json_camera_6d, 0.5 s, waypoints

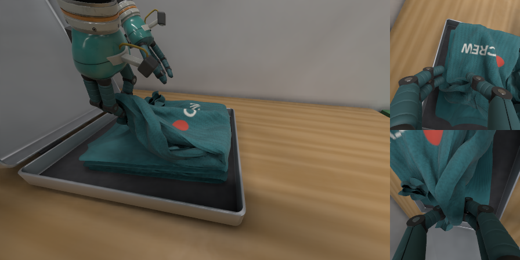R -156 -50 293, -20 58 79, -26 75 -61, 2, tips 0 -15 145, 12 5 146, -12 4 146. L -91 -161 413, 47 76 46, 0 52 -85, 40, tips 0 29 146, 12 -28 146, -12 -28 146. Base. Head 8 34. Camera 261, 0 -83 -56
{"right": {"position": [-0.156, -0.050, 0.293], "rotation": [0.946, 0.324, 0.002, -0.256, 0.749, -0.612], "gripper": 0.002, "thumb": [0.000, -0.015, 0.145], "index": [0.012, 0.005, 0.146], "middle": [-0.012, 0.004, 0.146]}, "left": {"position": [-0.091, -0.161, 0.413], "rotation": [0.884, -0.399, -0.243, -0.001, 0.519, -0.855], "gripper": 0.040, "thumb": [0.000, 0.029, 0.146], "index": [0.012, -0.028, 0.146], "middle": [-0.012, -0.028, 0.146]}, "base": [0.000, 0.000, 0.000], "head": [0.141, 0.595]}

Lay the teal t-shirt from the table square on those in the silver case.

{"right": {"position": [-0.160, -0.044, 0.292], "rotation": [0.937, 0.349, 0.010, -0.277, 0.760, -0.588], "gripper": 0.000, "thumb": [0.000, 0.014, 0.128], "index": [0.012, -0.019, 0.133], "middle": [-0.012, -0.018, 0.133]}, "left": {"position": [-0.083, -0.163, 0.410], "rotation": [0.898, -0.440, -0.021, 0.225, 0.498, -0.838], "gripper": 0.040, "thumb": [0.000, 0.030, 0.146], "index": [0.012, -0.028, 0.146], "middle": [-0.012, -0.028, 0.146]}, "base": [0.000, 0.000, 0.000], "head": [0.143, 0.595]}
